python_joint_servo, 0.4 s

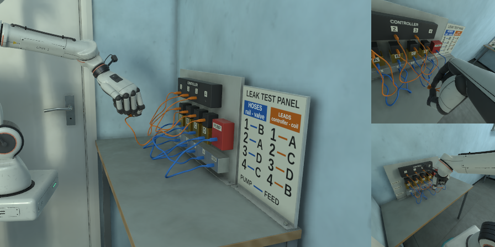R joints -24 -25 126 -50 62 68, 492 105 196, 19 22 -96, 76 -66 0, 0, tips 24 54 155, 27 76 158, 9 64 88, -14 62 79, -31 60 72. Torso joints 403. Base. Camera 545 -1131 436, 12 97 -21, 99 -12 2
arm.servo_j([-0.417, -0.439, 2.203, -0.881, 1.079, 1.194])
arm.gripper.move(0.000)
arm.move_thumb(0.024, 0.054, 0.155)
arm.move_index(0.027, 0.076, 0.158)
arm.move_middle(0.009, 0.064, 0.088)
arm.move_ring(-0.014, 0.062, 0.079)
arm.move_little(-0.031, 0.060, 0.072)
torso.move(0.403)
base.move(0.000, 0.000, 0.000)

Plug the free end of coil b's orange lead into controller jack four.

arm.servo_j([-0.324, -0.282, 1.945, -0.986, 1.291, 1.229])
arm.move_thumb(0.029, 0.081, 0.138)
arm.move_index(0.032, 0.050, 0.138)
arm.move_ring(-0.015, 0.062, 0.078)
arm.move_little(-0.031, 0.060, 0.071)
